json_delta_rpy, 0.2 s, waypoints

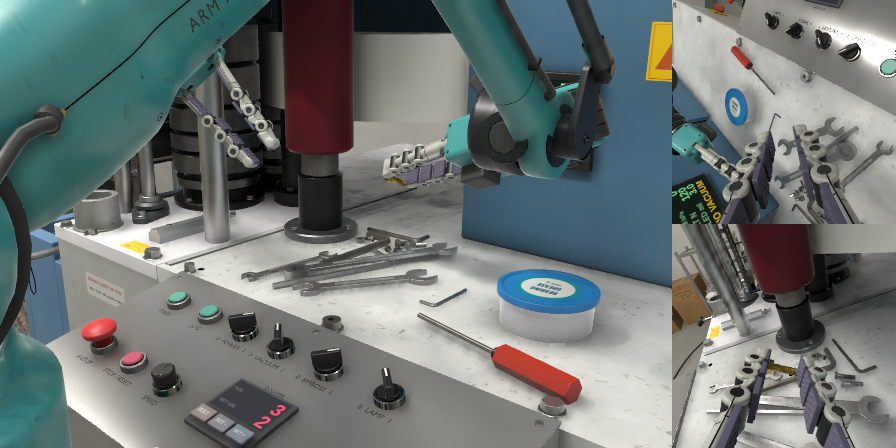R 722 65 144, 11 92 -37, 86 -28 -43, 29. L 530 149 199, 22 -65 -73, -48 58 -66, 21. Camera -18 -488 354, 70 65 -29, 68 -74 -1

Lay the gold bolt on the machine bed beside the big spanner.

{"right": {"position": {"x": -21.9, "y": -12.9, "z": 21.1}, "rotation": {"roll": 9.2, "pitch": 2.9, "yaw": -2.5}, "grip": 0.18}, "left": {"position": {"x": 15.4, "y": -14.3, "z": 11.6}, "rotation": {"roll": -9.5, "pitch": 2.3, "yaw": 4.4}}}
